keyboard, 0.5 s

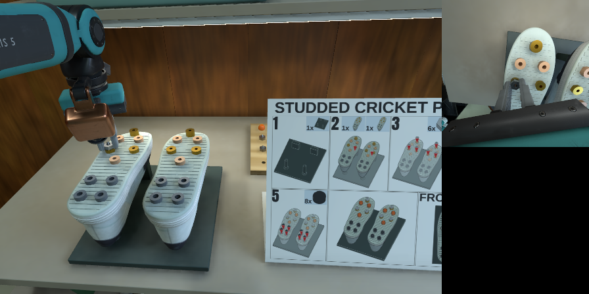R -256 317 510, 0 100 1, 96 0 27, 17. Base. Camera 478, -3 55 83, 100 5 0

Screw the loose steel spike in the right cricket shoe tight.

> q28 z15
